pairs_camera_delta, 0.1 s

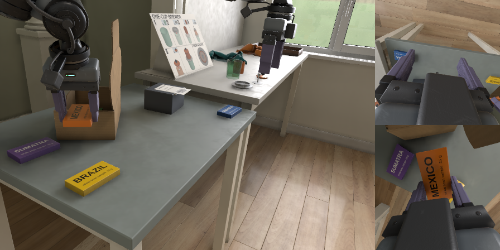R -234 -23 599, -12 79 60, 98 -1 20, 54. L 226 -162 762, -8 92 39, -49 31 -81, 94. Base. Camera 357, 8 -92 -39

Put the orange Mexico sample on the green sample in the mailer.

R: position x=-21 y=-23 z=+51 rotation rx=-0.3 ry=+0.7 rz=+0.2 grip=-10 | L: position x=+1 y=-1 z=+1 rotation rx=+0.1 ry=+0.0 rz=-0.1 | base forward=+0 left=+0 turn_left=+0.0
